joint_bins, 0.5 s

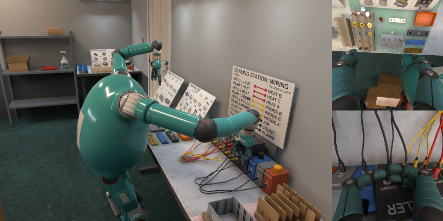R joints 69 69 -55 79 93 -84 -70, 531 -345 94, 0 17 -99, -8 98 17, 4, tips 0 -11 128, 12 10 130, -12 10 130. L joints 94 110 -53 124 -58 103 -46, 299 360 337, 0 0 -100, 0 -100 0, 126, tips 0 75 145, 12 -74 147, -12 -74 147. Torso joints 468. Base. Camera -165 -1268 733, 29 89 -34, 95 -31 1

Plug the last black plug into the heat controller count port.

122 136 131 143 129 133 135 0 128 128 128 128 128 128 128 128 128 128 128 128 128 128 128 128 255 128 128 128 128 128 128 128 128 128 128 128 128 128
